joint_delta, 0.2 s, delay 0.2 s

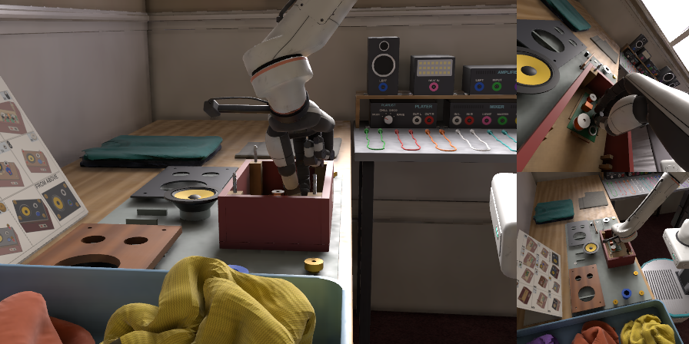R joints -15 22 120 -72 76 108, 514 -48 54, -10 -16 -98, 14 -98 15, 4, tips 21 53 177, 34 79 178, 8 78 177, -14 61 80, -31 60 72. Torso joints 450. Base. Camera 257 999 347, 29 -93 -23, -96 -29 -2

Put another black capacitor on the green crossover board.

R499505501500496506496t504512497i499491497m500498499r500500500l501500500 B500500500
